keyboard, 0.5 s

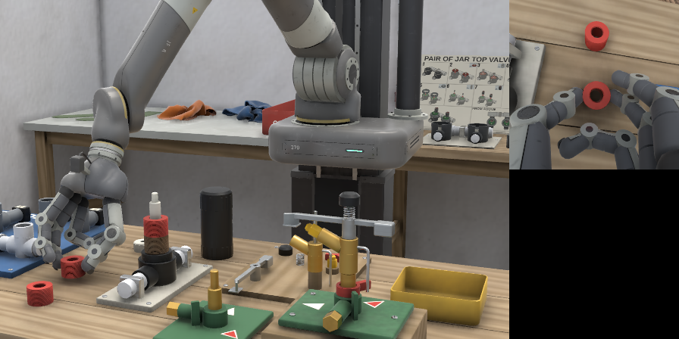R -306 417 1266, -21 84 -51, -95 -5 31, 33, tips 0 -26 176, 30 32 178, 0 30 181, -30 -25 119. Camera 456, 0 21 98, 100 1 0

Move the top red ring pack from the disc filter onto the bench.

> f9 x14 thumb 0 -12 2 middle 0 11 2
